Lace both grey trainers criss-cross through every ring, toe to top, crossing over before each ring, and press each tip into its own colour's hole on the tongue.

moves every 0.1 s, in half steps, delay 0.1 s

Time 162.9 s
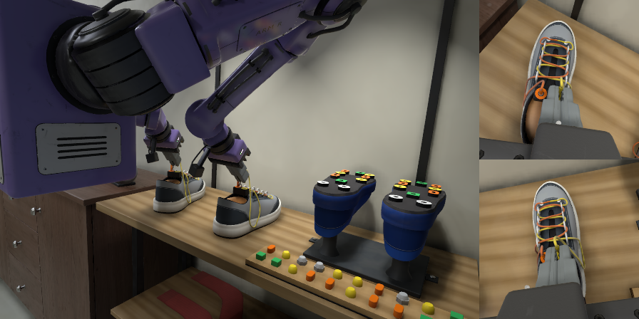C510 R501547437541571558582500442004e526457359 L449547476520571568596500472004e389450474

R500520500 L500520498
R500516498 L500516498
R500512500 L500512498
L500508500
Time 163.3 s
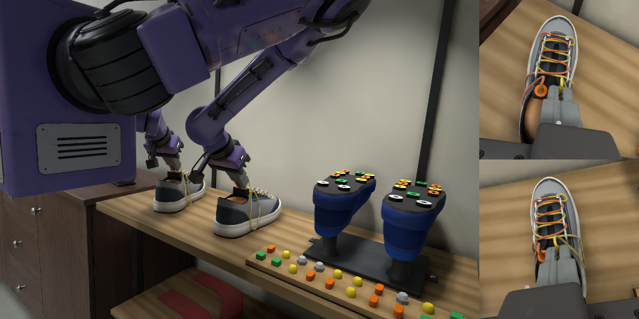C510 R501550437541570558582500442004e526459360 L449550475520571568596500472004e391451474

R500508500 L500506500
hold
hold
hold
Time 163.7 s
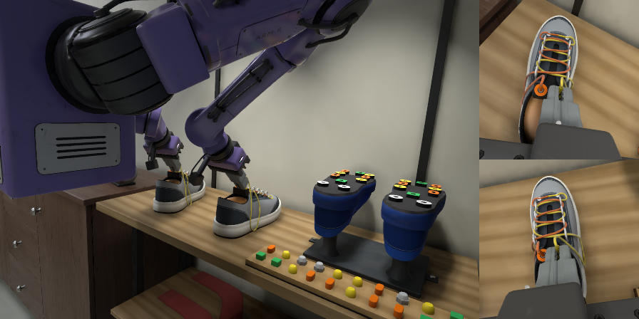C510 R501550437541570558582500442004e526459361 L449550475520570569596500473004e392451474

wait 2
R500506500 L500504500
R500510500 L500510500
R500514500 L500514500
R500516500 L500514500e505514507
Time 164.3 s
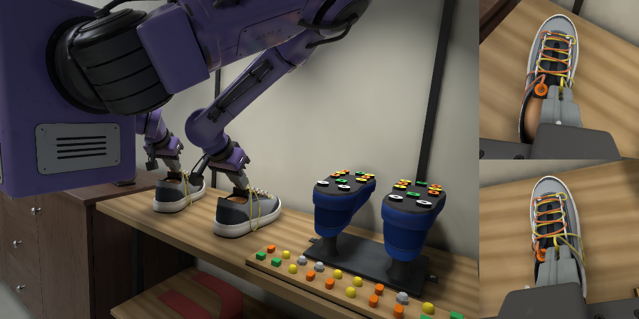C510 R501551437541570558582500442004e527460361 L449551475520570568596500472004e393452474

L500510500
R500510500 L500508500
hold
hold
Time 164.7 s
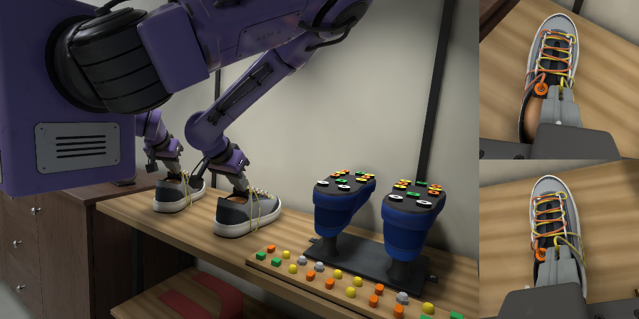C510 R501552437542569559582500442004e527460362 L449552475520570569596500472004e393453475

R500506500 L500504500
R500502500496500503510 L500500500496500501510
R500500500496500503509 L500500500496500501509
hold
hold
